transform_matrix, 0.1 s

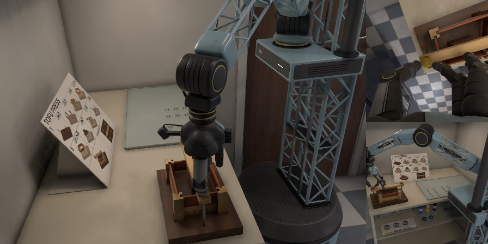R 613 676 175, 0 1 -100, -36 -93 -1, 26, tips 0 -26 175, 30 95 176, 0 24 177, -30 95 176. Camera 752 1290 687, -13 -87 -48, -98 18 -4
matrix: 0.934 -0.358 0.002 0.613 -0.358 -0.934 0.006 0.676 0.000 -0.007 -1.000 0.175; gripper: 0.026; thumb: 0.000 -0.026 0.175; index: 0.030 0.095 0.176; middle: 0.000 0.024 0.177; ring: -0.030 0.095 0.176

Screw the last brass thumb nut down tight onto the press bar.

matrix: 0.934 -0.358 0.001 0.602 -0.358 -0.934 0.006 0.665 -0.001 -0.006 -1.000 0.190; gripper: 0.041; thumb: 0.000 -0.035 0.175; index: 0.030 0.109 0.169; middle: 0.000 0.033 0.178; ring: -0.030 0.109 0.169
